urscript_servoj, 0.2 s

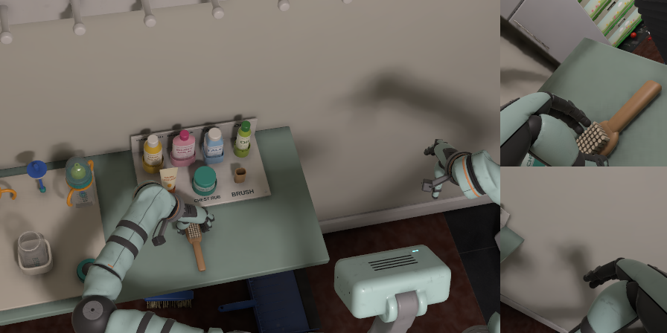R joints 143 73 -77 110 -118 115 -149, 464 -134 361, 0 0 -100, 100 0 0, 81, tips 13 -10 103, 18 89 104, 3 90 105. L joints 31 86 -18 104 138 -77 -37, 468 340 16, 0 0 -100, -24 97 0, 38, tips 13 -14 105, 18 -65 106, 4 -65 105. Torso joints 138. Base. Camera -267 387 1682, 48 -10 -87, 0 -99 11
servoj([2.5032, 1.2692, -1.3373, 1.9173, -2.0587, 2.0041, -2.5935]) # right
rq_move(0) # right
set_thumb([0.013, -0.010, 0.103]) # right
set_index([0.018, 0.089, 0.104]) # right
set_middle([0.003, 0.090, 0.105]) # right
servoj([0.5484, 1.5045, -0.3133, 1.8235, 2.4089, -1.3490, -0.6432]) # left
rq_move(134) # left
set_thumb([0.013, -0.014, 0.105]) # left
set_index([0.018, -0.065, 0.106]) # left
set_middle([0.004, -0.065, 0.105]) # left
set_torso([0.138])
set_base([0.000, 0.000, 0.0000])

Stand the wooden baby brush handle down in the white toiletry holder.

servoj([0.5511, 1.4988, -0.3174, 1.8211, 2.4019, -1.3482, -0.6429]) # left
rq_move(133) # left
set_index([0.018, -0.065, 0.105]) # left
